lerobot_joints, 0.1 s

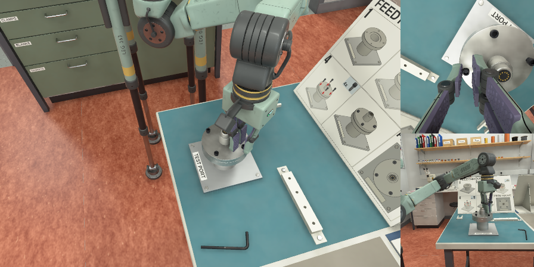R joints -66 110 73 95 69 104 17, 698 121 104, 0 0 -100, -79 -62 0, 13. Torso joints 580. Base. Camera 1041 -28 591, -62 11 -78, 19 98 -2
{"j1.pos": -65.5, "j2.pos": 109.6, "j3.pos": 72.9, "j4.pos": 94.9, "j5.pos": 68.6, "j6.pos": 104.3, "j7.pos": 16.8, "grip.pos": 11, "t1.pos": 579.7, "forward.pos": 0.0, "left.pos": 0.0, "turn_left.pos": 0.0}

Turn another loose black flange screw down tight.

{"j1.pos": -66.3, "j2.pos": 109.3, "j3.pos": 72.9, "j4.pos": 94.1, "j5.pos": 68.9, "j6.pos": 104.6, "j7.pos": 18.6, "grip.pos": 10, "t1.pos": 579.7, "forward.pos": 0.0, "left.pos": -0.1, "turn_left.pos": 0.0}
